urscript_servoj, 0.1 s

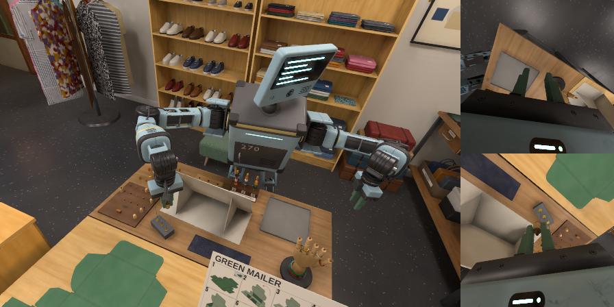R joints 132 53 -102 94 -80 93 2, 525 -332 1018, -2 -2 -100, 61 -79 0, 15. L joints 123 79 -78 121 101 -105 -41, 384 393 1056, 1 -1 -100, 99 11 1, 32. Torso joints 423. Base. Camera 1054 -77 1703, -80 -6 -60, -15 98 10
servoj([2.3007, 0.9269, -1.7811, 1.6380, -1.3964, 1.6197, 0.0401]) # right
rq_move(220) # right
servoj([2.1447, 1.3865, -1.3686, 2.1097, 1.7702, -1.8368, -0.7111]) # left
rq_move(181) # left
set_torso([0.423])
set_base([0.000, 0.000, 0.0000])

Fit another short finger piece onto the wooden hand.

servoj([2.3005, 0.9287, -1.7811, 1.6391, -1.3971, 1.6184, 0.0392]) # right
rq_move(255) # right
servoj([2.1449, 1.3847, -1.3685, 2.1099, 1.7706, -1.8377, -0.7092]) # left
set_base([0.001, 0.033, 0.0776])
